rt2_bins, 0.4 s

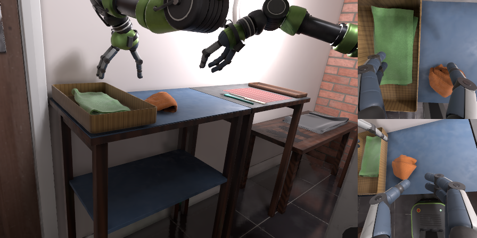R 409 5 947, 61 11 -78, 2 -99 -13, 30, tips 0 -24 146, 12 23 147, -12 23 147. L 617 209 886, 17 2 -99, -6 -100 -3, 126, tips 0 72 145, 12 -71 146, -12 -71 146. Base. Camera -157 602 1026, 72 -62 -32, -63 -77 9

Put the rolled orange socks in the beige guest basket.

0 104 60 139 114 109 125 194 128 128 128 128 128 128 128 128 128 86 80 122 127 146 121 0 128 128 128 128 128 128 128 128 128 128 128 128
